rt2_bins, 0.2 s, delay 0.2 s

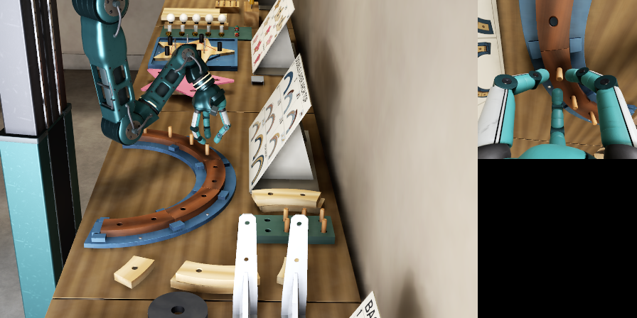R 301 212 939, 0 0 -100, -98 18 0, 28, tips 0 -23 152, 19 11 152, -19 11 152. Base. Camera 635 -1575 1788, -12 88 -45, 99 15 2

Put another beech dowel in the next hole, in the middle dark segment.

0 156 94 128 129 128 117 201 128 128 128 128 128 128 128 128 128 128 128 128
